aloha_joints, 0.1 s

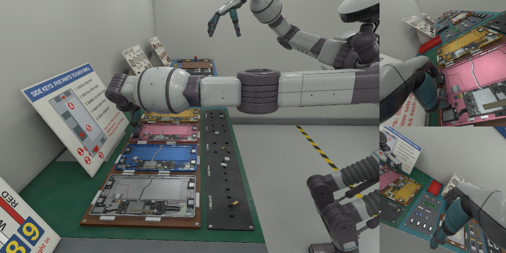R joints 141 74 -65 111 86 -95 35, 649 -419 359, 0 0 -100, 100 0 0, 119, tips 21 -14 152, 30 130 154, 6 130 155. L joints 125 14 -96 31 133 -68 -67, 1005 56 9, -3 -7 -100, -24 97 -6, 10, tips 24 -36 133, 26 -79 136, 9 -54 92. Torso joints 273. Base. Camera 693 970 444, 9 -91 -41, -100 -10 -1
[2.183, 0.237, -1.678, 0.548, 2.319, -1.194, -1.168, 0.08, 0.024, -0.036, 0.133, 0.026, -0.079, 0.136, 0.009, -0.054, 0.092, 2.455, 1.300, -1.129, 1.941, 1.494, -1.660, 0.614, 1.00, 0.021, -0.014, 0.152, 0.030, 0.130, 0.154, 0.006, 0.130, 0.155, 0.273, 0.000, 0.000, 0.000]

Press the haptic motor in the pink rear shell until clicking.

[2.171, 0.321, -1.653, 0.700, 2.322, -1.041, -1.053, 0.09, 0.024, -0.036, 0.133, 0.026, -0.079, 0.135, 0.009, -0.054, 0.092, 2.454, 1.302, -1.129, 1.940, 1.494, -1.659, 0.612, 1.00, 0.021, -0.014, 0.152, 0.030, 0.130, 0.154, 0.006, 0.130, 0.155, 0.273, 0.000, 0.000, 0.000]
